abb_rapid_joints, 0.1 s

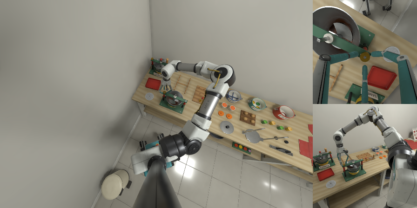R joints -45 137 27 98 -60 60 164, 519 -270 1001, 0 0 -100, 71 71 0, 40, tips 0 -27 200, 23 13 199, -23 13 199. Torso joints 390. Camera 49 -28 1892, 38 -13 -92, -32 -95 0
MoveAbsJ [-45.4,137.2,26.7,97.8,-59.6,59.6,164.1], vmax, fine, tool0;
g_MoveTo 40.2;
Set_thumb [0.0,-26.8,199.9];
Set_index [22.8,13.0,199.1];
Set_middle [-22.9,13.2,199.4];
Set_torso [390.4];

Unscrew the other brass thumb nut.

MoveAbsJ [-46.2,137.3,26.1,98.2,-60.2,58.0,165.0], vmax, fine, tool0;
g_MoveTo 40.4;
Set_thumb [0.0,-26.6,199.8];
Set_index [21.8,13.7,199.3];
Set_middle [-22.9,13.3,199.4];
